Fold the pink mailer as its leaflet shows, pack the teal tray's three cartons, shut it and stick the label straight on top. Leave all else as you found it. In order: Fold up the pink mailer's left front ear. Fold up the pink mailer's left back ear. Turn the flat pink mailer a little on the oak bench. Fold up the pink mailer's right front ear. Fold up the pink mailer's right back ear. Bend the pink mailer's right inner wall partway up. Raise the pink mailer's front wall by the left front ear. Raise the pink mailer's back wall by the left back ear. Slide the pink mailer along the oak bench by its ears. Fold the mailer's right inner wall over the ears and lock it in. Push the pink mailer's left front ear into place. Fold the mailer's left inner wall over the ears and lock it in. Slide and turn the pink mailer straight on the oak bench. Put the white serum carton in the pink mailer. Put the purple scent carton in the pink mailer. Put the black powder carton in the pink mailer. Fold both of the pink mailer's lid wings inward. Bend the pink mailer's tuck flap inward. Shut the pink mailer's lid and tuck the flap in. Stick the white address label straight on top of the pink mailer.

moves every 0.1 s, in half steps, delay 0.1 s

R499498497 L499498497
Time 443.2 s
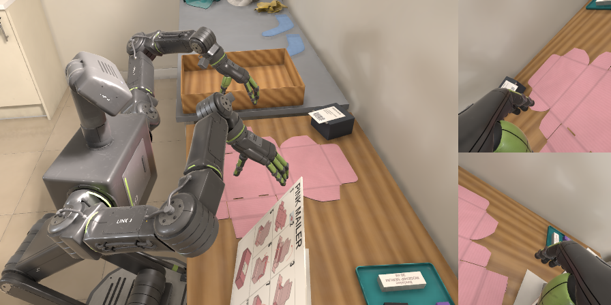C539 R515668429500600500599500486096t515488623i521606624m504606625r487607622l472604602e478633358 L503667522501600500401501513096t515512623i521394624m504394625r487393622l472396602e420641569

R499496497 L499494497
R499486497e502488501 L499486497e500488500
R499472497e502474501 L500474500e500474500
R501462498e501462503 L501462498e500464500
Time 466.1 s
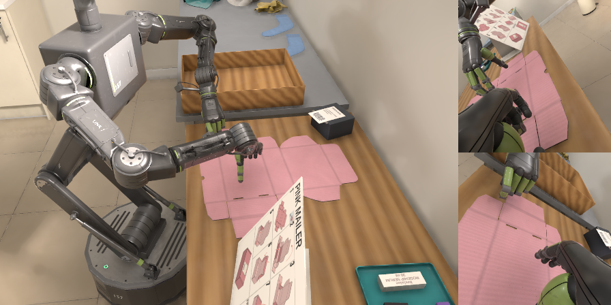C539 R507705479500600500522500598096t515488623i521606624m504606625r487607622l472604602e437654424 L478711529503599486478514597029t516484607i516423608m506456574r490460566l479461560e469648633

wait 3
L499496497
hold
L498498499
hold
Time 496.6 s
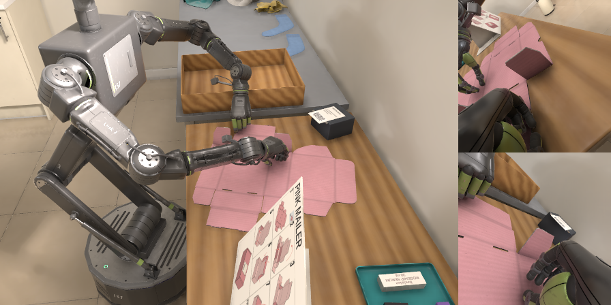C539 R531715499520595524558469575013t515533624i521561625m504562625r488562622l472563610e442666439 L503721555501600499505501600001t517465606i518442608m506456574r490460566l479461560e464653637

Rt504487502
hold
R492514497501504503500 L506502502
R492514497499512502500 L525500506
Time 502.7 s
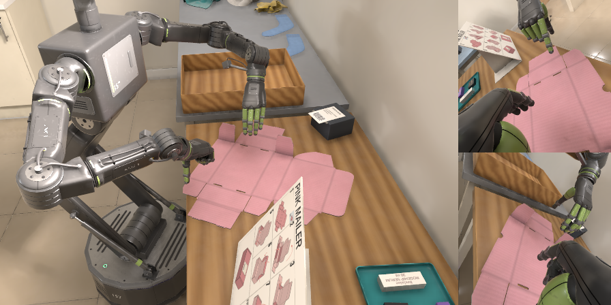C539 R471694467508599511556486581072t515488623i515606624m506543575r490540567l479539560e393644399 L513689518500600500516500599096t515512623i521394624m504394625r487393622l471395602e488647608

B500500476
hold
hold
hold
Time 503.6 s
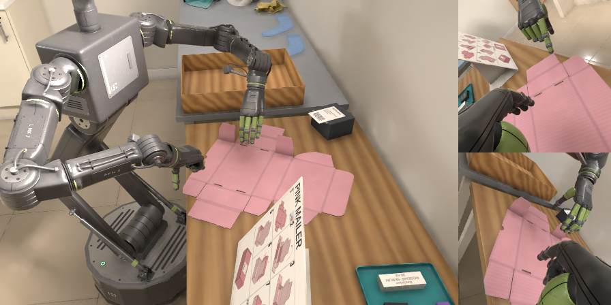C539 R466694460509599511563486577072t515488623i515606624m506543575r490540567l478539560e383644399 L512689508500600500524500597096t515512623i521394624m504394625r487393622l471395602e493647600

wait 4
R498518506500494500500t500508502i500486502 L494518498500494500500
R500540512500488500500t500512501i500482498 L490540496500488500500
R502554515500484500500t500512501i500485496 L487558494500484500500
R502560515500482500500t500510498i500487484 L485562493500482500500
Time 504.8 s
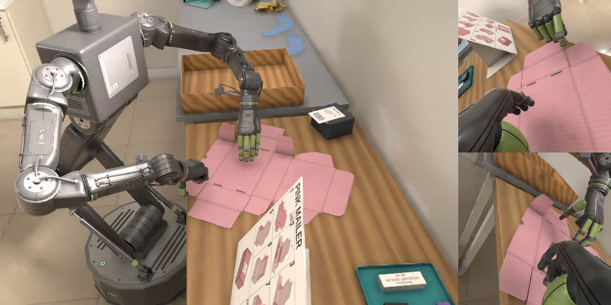C539 R466711464506599512548486586034t516512614i516579609m506543575r490540567l478539560e389652402 L508706506500600500507500600096t515512623i521394624m504394625r487393622l471395602e490654602

Rt500508502i502489495m500500497r500500497l501501498
Rt500501497i500500499m500500499r500500499l501500500
Rt500504496i500497500m500500499r500500499l500500499
Rt500498495i499505502m500500502r500500501l500500501
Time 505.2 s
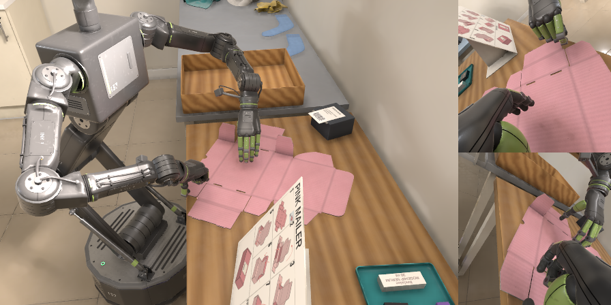C539 R466711465506599512548486586025t516518610i517574606m506543573r490540565l479539559e389653402 L508706506500600500506500600096t515512623i521394624m504394625r487393622l471395602e490655602

hold
Rm500500501
hold
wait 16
R502516504 L497518501
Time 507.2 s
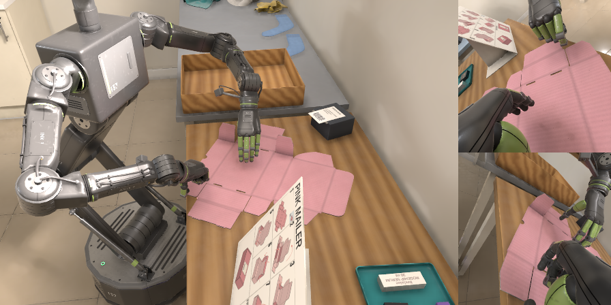C539 R466711464506599512548486586028t516517607i516577608m506543574r490540566l479539559e389653402 L508706506500600500506500600096t515512623i521394624m504394625r487393622l471395602e490655602

R505532503 L497538501
R505538503 L499544502
R505534503 L499538502
R501530506 L497530501
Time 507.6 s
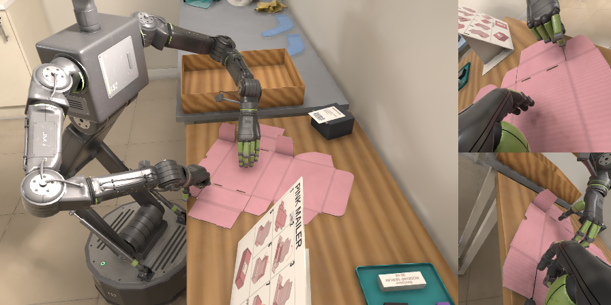C539 R467717465506599512548486586028t516517607i516577608m506543574r490540566l479539559e391656404 L508713506500600500506500600096t515512623i521394624m504394625r487393622l471395602e489658601

R501522503 L497524501
L498516503
R498512503
R499512502 L499514502m500499501
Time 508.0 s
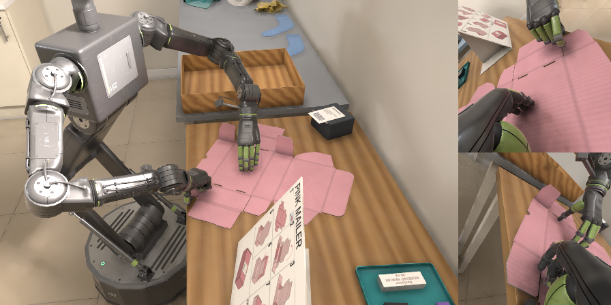C539 R468721465507599512549487586028t516517606i516577608m506543574r490540566l479539559e392657405 L508717506501600498506502600096t515512623i521394624m504394624r487393622l471395602e488660601

hold
Rt500499501
Lm499498501
R499510502503502499500 L498516503t500499500
R502506504503506499500e498498499 L498524503m499497502
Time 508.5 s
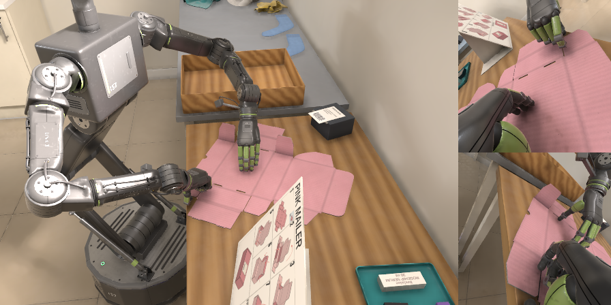C539 R468721465507599511549487586028t516517607i516577608m506543574r490540566l479539559e392657405 L508717506501600497506503600096t515513622i521394624m505395624r487393622l471395602e488660601

R504502509503508499500e501496498 L498528503
R508502517503506499500t500499500 L498528503
R511500521507502497500 Lt499497500m498496501
R506494513518500490500 Lt499496500
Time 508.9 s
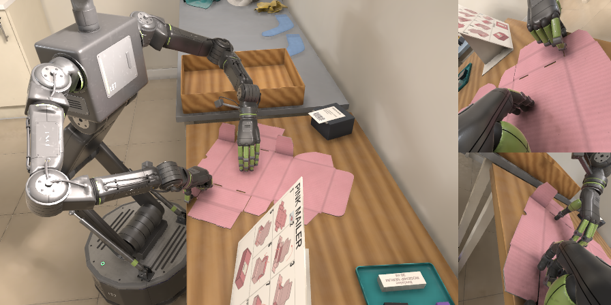C539 R469720468508599511552486584029t516516607i516577608m506543574r490540566l479539559e393657405 L508717505501600496506504600096t516513622i521394624m505395625r487393622l471395602e488660601

R501486506530500483500 Lt499495501m497495501
R501482503533500481500t501502499
R502478504533500481500t502503499
R503474507533500481500t502504499 Lm497494501
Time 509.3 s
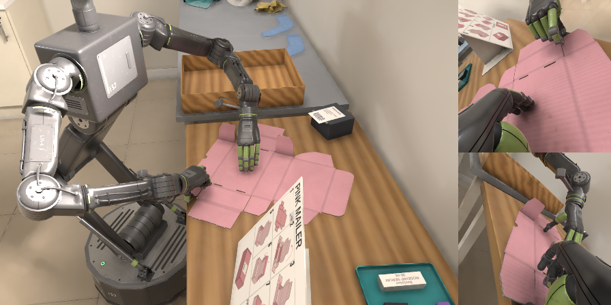C539 R469717468519593530549464579031t515513608i516577608m506543574r490540566l479539559e386660405 L508717505501600496506504600096t515513622i521394624m504396625r487393622l471395602e488660601

R504468509530500483500t501504498
R510456518522500488500t501504498 Lm498494501
R515446533511500493500e508494498
R524448553500500500500t499504499e536478492 Lt504495501m499494500
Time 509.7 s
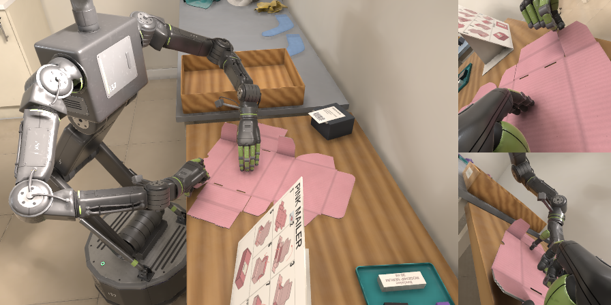C539 R470709470529584545545446571029t517516607i516577608m506543574r490540566l479539559e380665407 L509717505502600496506504600096t512512622i521394624m503395626r487393622l471395602e488660601

R531462567490498508500 Lt505496501
R535480576485498512500 Lm500493500
R536498577480500513500t500498501 Lt506497501
R536518575476500516500t500496501
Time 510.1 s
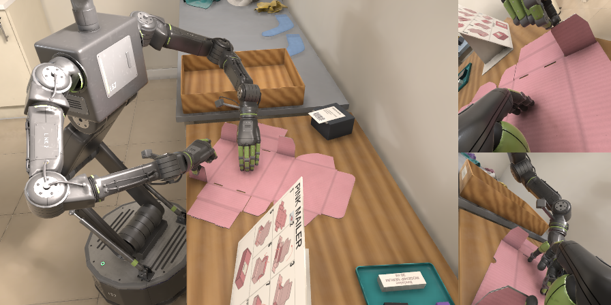C539 R476701484524589538547455576023t516522605i516577608m506543574r490540566l479539559e392659406 L509717506502600497506503600096t513511622i521394624m504393625r487393622l471395602e488660601

R531534567473500516500t500495501 Lt506498501
R526546552473502516500t500497500
R519554538474502515500
R513554525481500512500t500498500 Lt506498501
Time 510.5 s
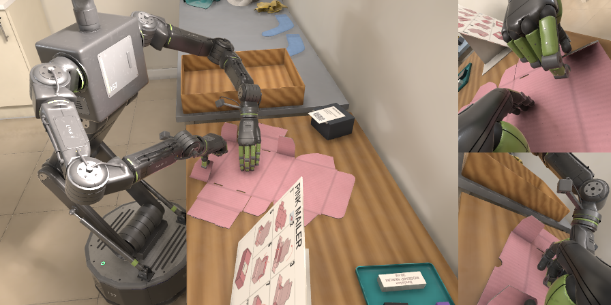C539 R482710497512597519552477582028t516517607i516577608m506543574r490540566l479539559e413655412 L509716506502600497507503600096t514511622i521394624m504394626r487393622l471395602e488660601

R508532514489498507500e531502522
R503486507494494501500e520482506
R506444499498492499500 Lt506497501
R513418482500494500500 Lm498494499
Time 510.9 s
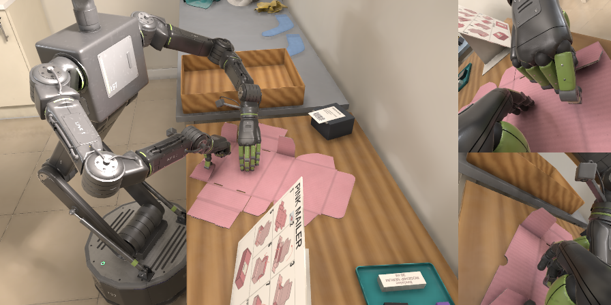C539 R483712500507599512550486586029t516515607i516577608m506543574r490540566l479539559e421655417 L509716506502600497507503600096t515511623i521394624m504394626r487393622l471395602e488660601

R520418461t500501500
R527440434
R533468414
R535490404 Lt506497501
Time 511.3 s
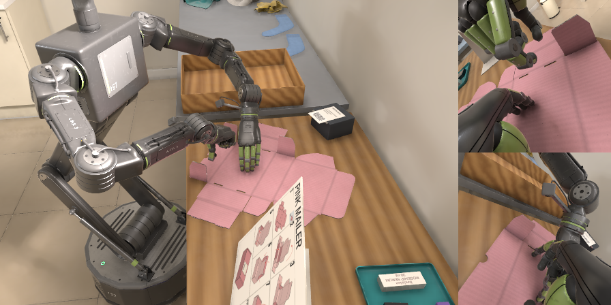C539 R488698489507599512549486586029t516516607i516577608m506543574r490540566l479539559e420647413 L509717505502600498507502600096t515511623i521394624m503390624r487393622l471395602e488660600

R536500402 Lm499499501
R534504401
R536508402500498500500 Lm500500502
R540516407499498497500e508504505 Lm500501502
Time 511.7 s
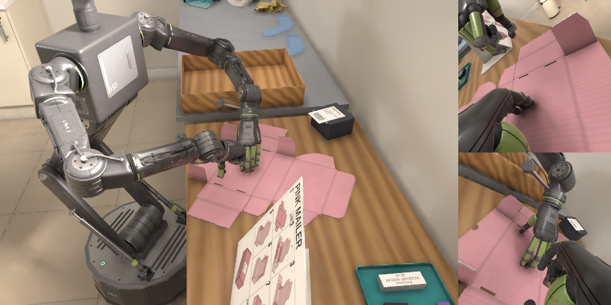C539 R496698467507599512549486586029t516516607i516577608m506543574r490540566l479539559e416647410 L509717505502600498507502600096t515512622i521394624m503390624r487393622l471395602e488660600

R544530415498500496500
R548544428496502495500 Lm500502502
R545554443495502492500
R538548458495502492500 Lm499503502
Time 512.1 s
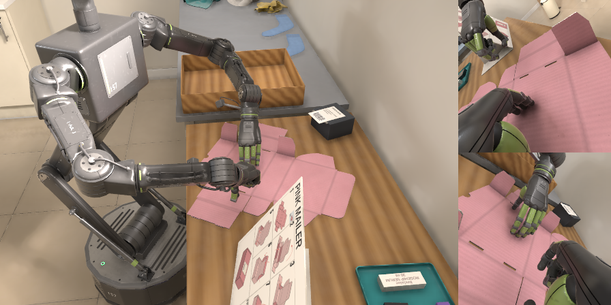C539 R506706450510599511548486586029t516516607i516577608m506543574r490540566l479539559e419650413 L509717505502600497507503600096t516512623i521394624m504391625r487393622l471395602e488660601

R525534471496500495500
R511514486 Lm499504502
R502504497 Lm499505502
hold
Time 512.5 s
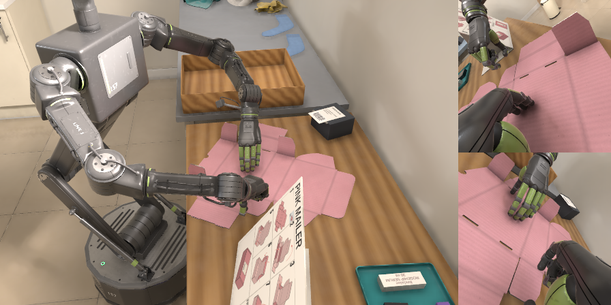C539 R511712445513599509548486587029t516516607i516577608m506543574r490540566l479539559e423654418 L509717505502600497507503600096t516512623i521394624m504391625r487393622l471395602e488660601

Lt505497500m500506502
hold
Lm500507502
Lt507497501
Lt507496501m499508502
